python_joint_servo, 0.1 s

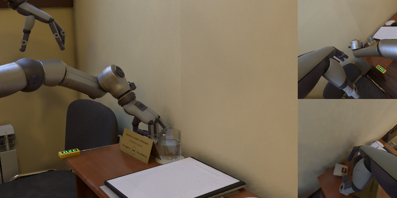R joints -20 83 40 -61 60 107, 756 -70 770, 11 12 -99, 57 -82 -4, 24, tips 17 20 117, 26 84 115, 6 36 99, -11 30 88. L joints -37 7 114 -47 44 52, 452 104 1095, 0 0 -100, -99 15 0, 106, tips 17 12 136, 28 -115 137, 6 -116 138, -18 -116 134. Camera 250 -1190 1196, 40 89 -22, 91 -42 -3
right.servo_j([-0.344, 1.444, 0.695, -1.058, 1.055, 1.868])
right.gripper.move(0.024)
right.move_thumb(0.017, 0.020, 0.117)
right.move_index(0.026, 0.084, 0.115)
right.move_middle(0.006, 0.036, 0.099)
right.move_ring(-0.011, 0.030, 0.088)
left.servo_j([-0.641, 0.125, 1.997, -0.816, 0.767, 0.906])
left.gripper.move(0.106)
left.move_thumb(0.017, 0.012, 0.136)
left.move_index(0.028, -0.115, 0.137)
left.move_middle(0.006, -0.116, 0.138)
left.move_ring(-0.018, -0.116, 0.134)

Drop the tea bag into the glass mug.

right.servo_j([-0.332, 1.450, 0.731, -1.083, 1.026, 1.905])
right.move_thumb(0.018, 0.020, 0.117)
right.move_index(0.027, 0.084, 0.115)
right.move_middle(0.005, 0.036, 0.099)
right.move_ring(-0.011, 0.031, 0.088)
